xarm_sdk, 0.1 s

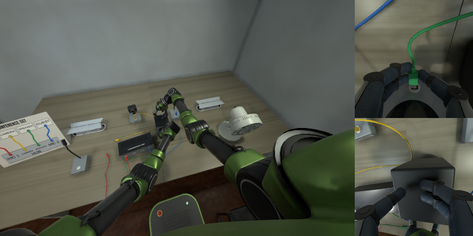R 722 -61 931, 1 24 -97, -3 -97 -24, 24, tips 0 -22 146, 12 19 145, -12 18 145. L 597 -64 802, 27 -7 -96, 14 99 -4, 9, tips 0 14 145, 12 -11 146, -12 -14 147. Base. Camera 105 -24 1661, 60 -18 -78, -28 -96 0
right.set_servo_cartesian([722.2, -61.0, 930.6, -166.2, -0.1, -2.0])
right.set_gripper_position(160)
right.move_thumb(0.0, -22.3, 145.7)
right.move_index(11.5, 18.6, 145.0)
right.move_middle(-11.5, 18.4, 145.1)
left.set_servo_cartesian([597.5, -64.2, 802.5, -177.9, 16.1, 172.5])
left.set_gripper_position(58)
left.move_thumb(0.0, 13.6, 145.0)
left.move_index(11.5, -10.6, 146.3)
left.move_middle(-11.5, -13.6, 147.3)
base.move(0.0, 0.0, 0.0)

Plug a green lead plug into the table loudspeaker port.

right.set_servo_cartesian([721.1, -59.3, 923.3, -166.0, 0.3, -1.9])
right.set_gripper_position(184)
right.move_thumb(0.0, -22.0, 144.9)
right.move_index(11.5, 22.1, 147.5)
right.move_middle(-11.5, 22.1, 147.4)
left.set_servo_cartesian([604.8, -64.3, 801.2, -177.8, 16.0, 172.5])
left.set_gripper_position(0)
left.move_thumb(0.0, 4.1, 141.3)
left.move_index(11.5, -3.7, 143.8)
left.move_middle(-11.5, -3.6, 143.8)
